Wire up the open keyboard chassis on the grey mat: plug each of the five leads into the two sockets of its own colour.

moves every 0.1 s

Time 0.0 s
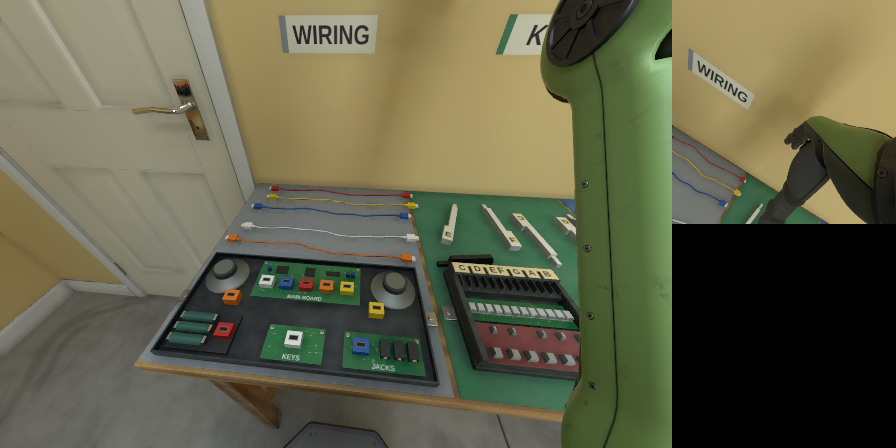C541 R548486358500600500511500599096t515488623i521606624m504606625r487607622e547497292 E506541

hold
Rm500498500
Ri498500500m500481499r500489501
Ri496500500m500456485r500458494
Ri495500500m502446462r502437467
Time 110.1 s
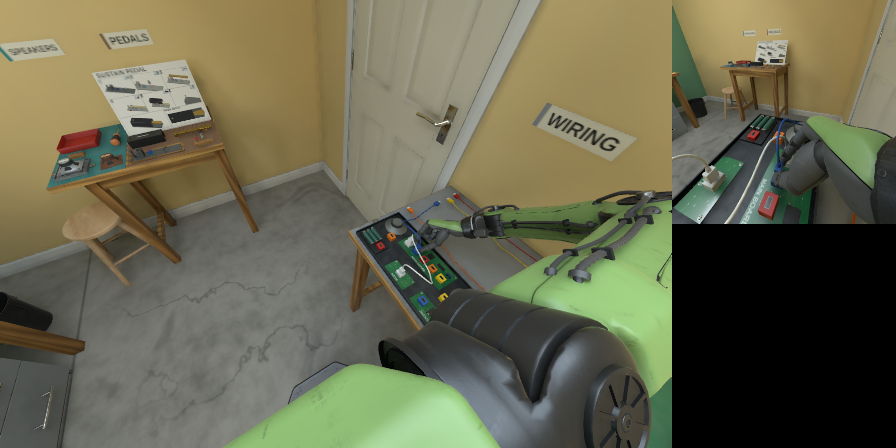C552 R569653349453583471447499585002t517536624i518561626m507545563r490543556e610561296 E471552

R500504496
R500505497500501499500
R500505498
R500505498501501499500
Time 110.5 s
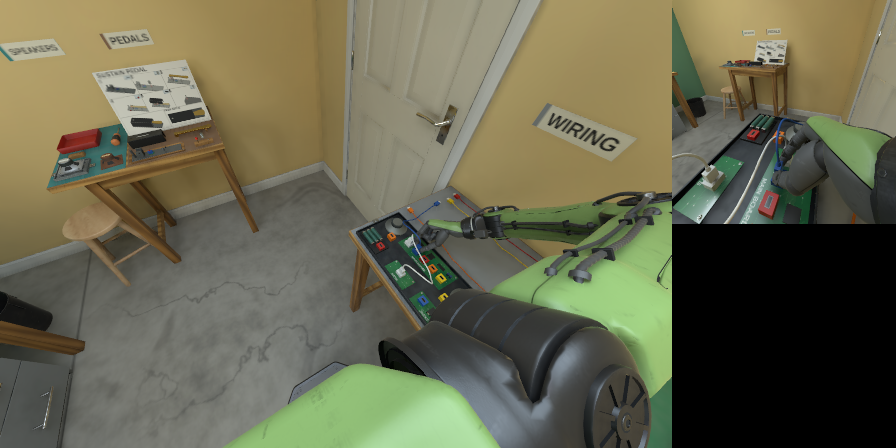C552 R570653349453584472447499585001t518537624i519561626m507545563r490543556e610561296 E471552

R499506498
hold
hold
hold
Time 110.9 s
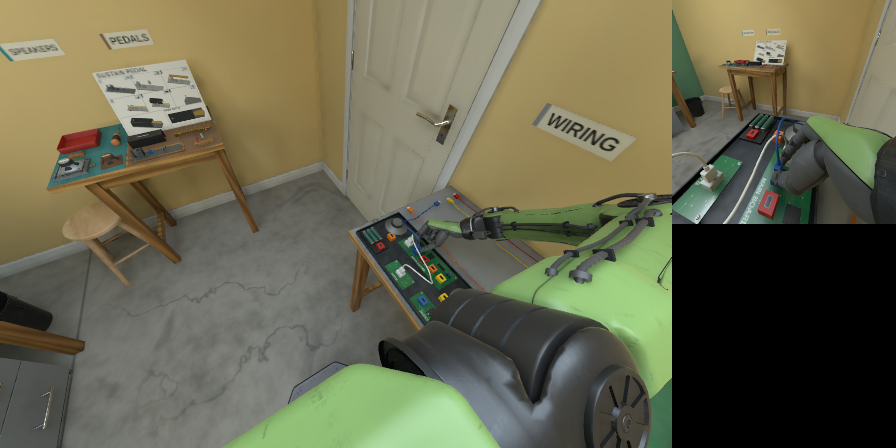C552 R570654350453584473448498585001t518537624i519561626m507545563r490543556e610561296 E471552

R500503498
R500502499
R500501500499500500500
Rt499518493i501478491
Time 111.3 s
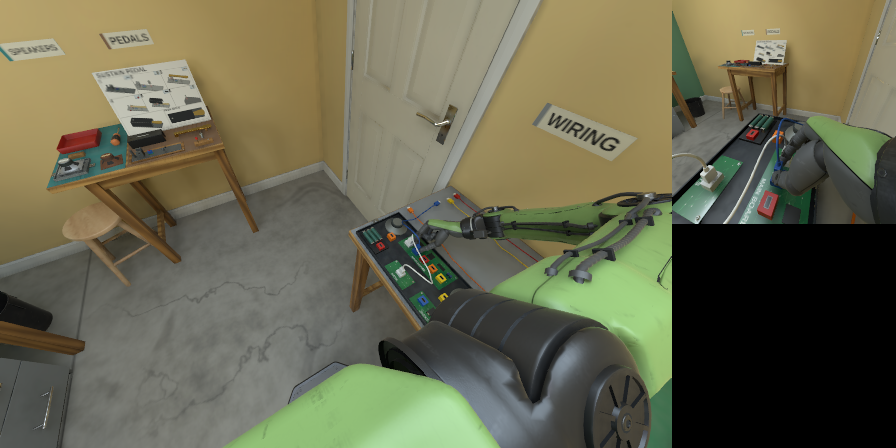C552 R570653350453584472448499585002t518537624i518561626m507545563r490543556e610561296 E471552

R500501500t500506498i500492498
Rt500499500i500501500
Rt500499500i500502500
Rt500498500i500503500
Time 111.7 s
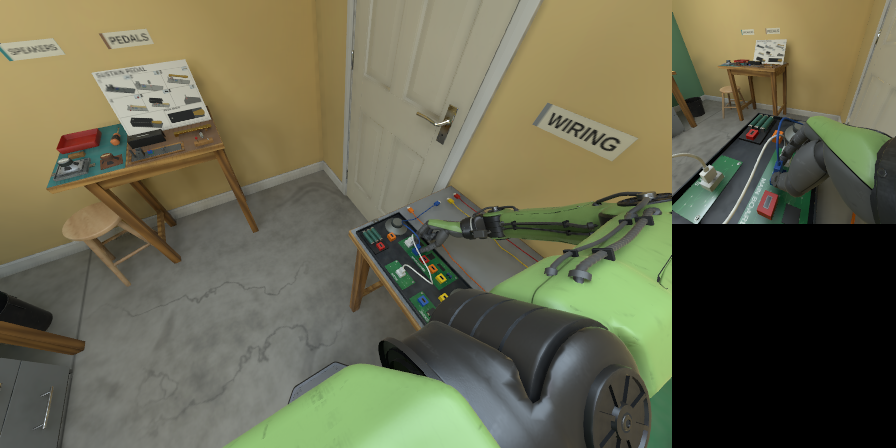C552 R570654349453584472448499585005t518534624i518564627m507545563r490543556e610561296 E471552

Rt500496500i500504500
Rt498495500i498503499m500499505r500498504
Ri499502499m500499506r500497506
Rt497498500i498502499m500500506r500498508
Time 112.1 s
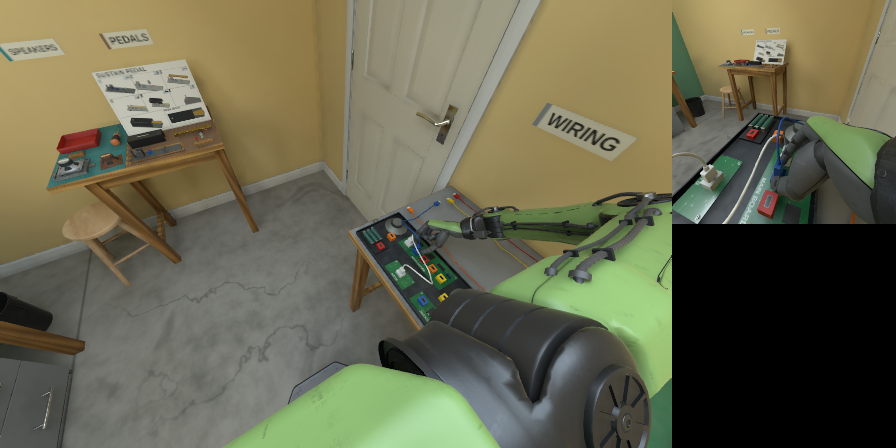C552 R570654349453584472448499585010t517529624i517565625m507544568r490540560e610561296 E471552

Rt498499500i497501500m500500506
R499499500m500500505r500500504
R498495500499498501500i498501500m500500502
R497490501498497503500m500500502
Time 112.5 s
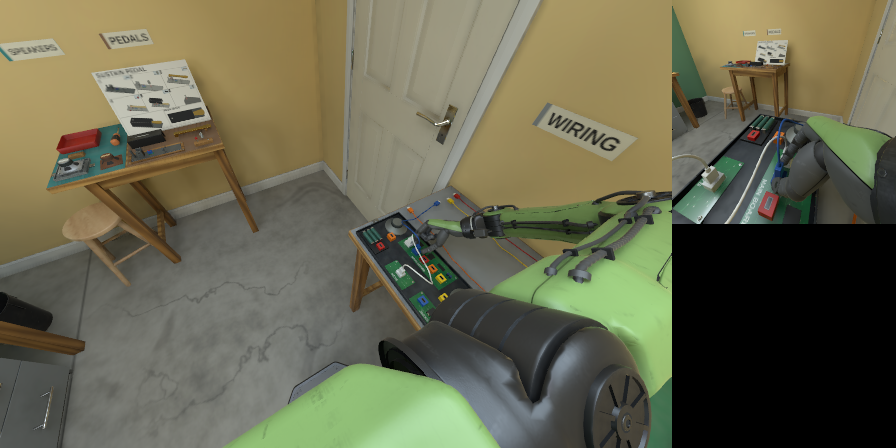C552 R569652349452583471446499584011t515529624i515566625m507544573r490540566e610561296 E471552

R497489501497497503500
R498491500498498502500
R499495500499499501500i500499500
hold
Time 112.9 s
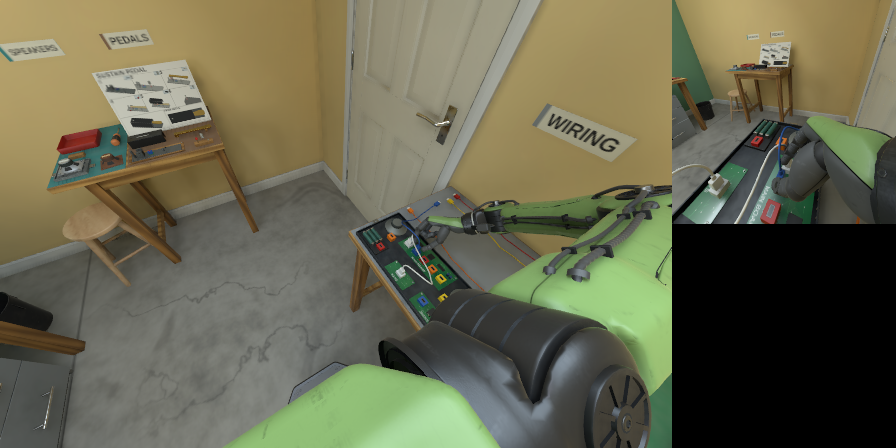C552 R568650349451581468445500583011t515529624i515566625m507544574r490540566e609559298 E471552

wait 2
R499499500
Rt500503500i501497500
Rt500504500i501496500
Ri500496500
Rt500501500i500498500
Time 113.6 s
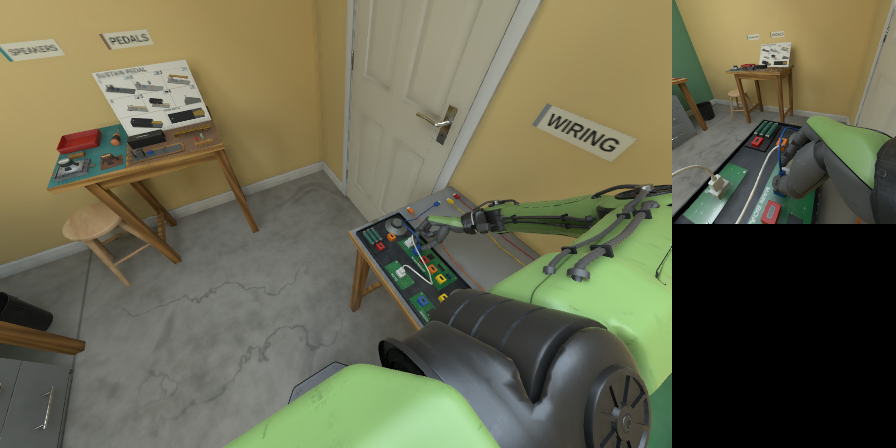C552 R568649349451581467444500583006t515532624i516562625m507544574r490540566e609559298 E471552

Rt500505499i500495499m499500499
Rt500502500i500498500m499500500
Rt500505499i501494499m500500499
Rt501514496i502486495m500500497r500500498
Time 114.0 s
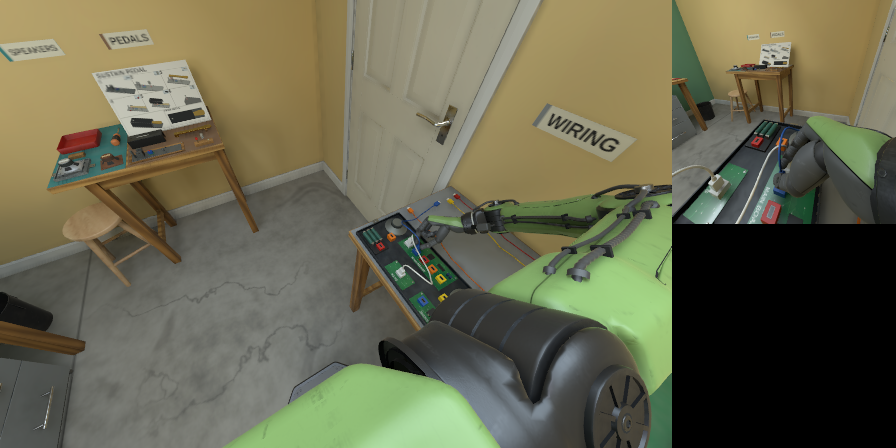C552 R568649349451581467444500583000t515536624i516558625m506544574r490540566e609559298 E471552

Rt500502500i500498500m500500501r500501500
R500501499t499496502i499505502r500500501
R500502499m500500502
R500503498
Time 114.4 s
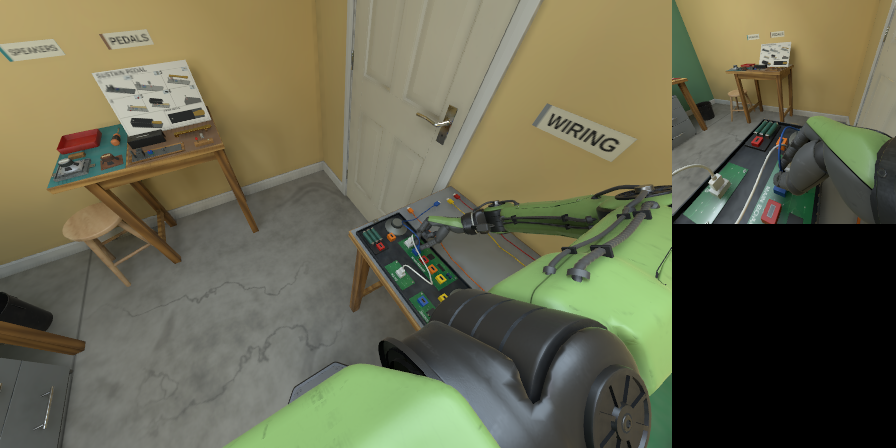C552 R568650349451581468445500583001t515535625i516559626m506544574r490540566e609560297 E471552

hold
R501502499i500500499
R501503499500500500500i500499499
Rt500501499
